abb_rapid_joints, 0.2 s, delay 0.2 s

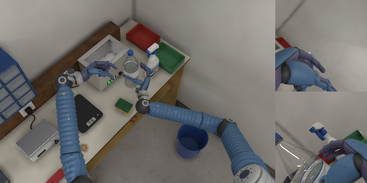R joints 28 41 -31 105 -39 -81 165, 825 -469 980, 98 -17 0, -17 -98 0, 110, tips 15 -21 141, 23 104 143, 6 104 142, -10 105 137. L joints 76 -4 -52 45 -45 77 -159, 779 -276 1212, -87 -49 2, -48 87 11, 28, tips 16 -11 144, 15 -71 142, 6 -35 80, -8 -32 71. Torso joints 388. Camera 218 196 2272, 33 -38 -86, -75 -66 1
T_ROB_R: MoveAbsJ [27.5,40.6,-30.8,104.7,-39.2,-81.2,165.2], vmax, fine, tool0;
T_ROB_R: g_MoveTo 110.2;
T_ROB_R: Set_thumb [15.2,-21.4,140.9];
T_ROB_R: Set_index [22.9,104.2,142.5];
T_ROB_R: Set_middle [5.7,103.5,142.1];
T_ROB_R: Set_ring [-10.5,105.0,137.4];
T_ROB_L: MoveAbsJ [76.5,-3.6,-52.0,44.7,-45.5,77.2,-159.4], vmax, fine, tool0;
T_ROB_L: g_MoveTo 27.5;
T_ROB_L: Set_thumb [15.6,-10.6,144.1];
T_ROB_L: Set_index [14.9,-70.8,141.9];
T_ROB_L: Set_middle [6.1,-35.4,79.8];
T_ROB_L: Set_ring [-8.5,-31.8,70.9];
Set_torso [387.7];

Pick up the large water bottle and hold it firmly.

T_ROB_R: MoveAbsJ [28.5,30.3,-22.1,96.2,-45.0,-71.7,159.4], vmax, fine, tool0;
T_ROB_R: g_MoveTo 103.6;
T_ROB_R: Set_thumb [15.2,-17.3,140.9];
T_ROB_R: Set_index [22.9,100.8,142.5];
T_ROB_R: Set_middle [5.7,100.5,142.1];
T_ROB_R: Set_ring [-10.5,101.0,137.4];
T_ROB_L: MoveAbsJ [76.5,-3.6,-52.0,44.9,-45.5,77.1,-159.3], vmax, fine, tool0;
T_ROB_L: g_MoveTo 25.2;
T_ROB_L: Set_thumb [14.4,-12.0,144.4];
T_ROB_L: Set_index [14.9,-70.9,141.9];
T_ROB_L: Set_middle [6.2,-34.2,80.6];
T_ROB_L: Set_ring [-8.5,-31.8,71.0];
